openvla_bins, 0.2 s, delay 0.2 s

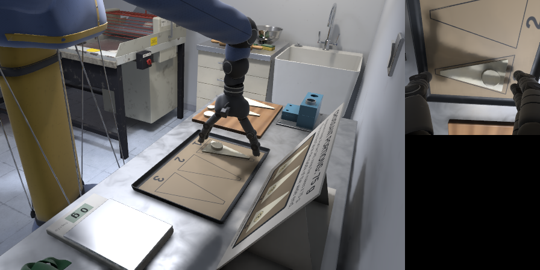R 88 29 1034, -4 88 47, -89 -25 39, 152, tips 0 -96 174, 15 95 176, -15 95 176. Camera 549, 4 -88 -47

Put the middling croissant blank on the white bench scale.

142 99 149 128 129 130 255 128 128 128 128 128 128 128 128 128
